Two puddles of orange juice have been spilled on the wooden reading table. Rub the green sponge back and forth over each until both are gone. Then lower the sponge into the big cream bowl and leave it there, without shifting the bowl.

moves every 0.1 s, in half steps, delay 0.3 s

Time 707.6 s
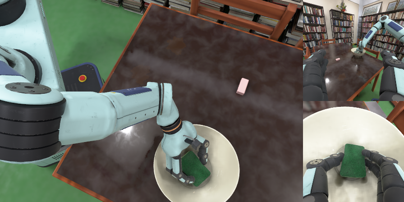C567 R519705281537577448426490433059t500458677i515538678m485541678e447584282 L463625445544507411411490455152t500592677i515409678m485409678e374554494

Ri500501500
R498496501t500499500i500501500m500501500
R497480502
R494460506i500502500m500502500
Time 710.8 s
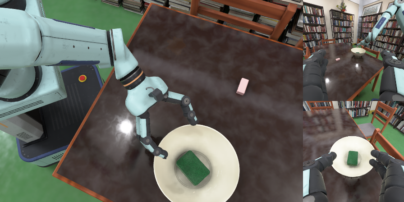C567 R503666298553561442426500432099t500439677i515560678m485560678e426555298 L463625445544507411411490455152t500592677i515409678m485409678e374554494

done
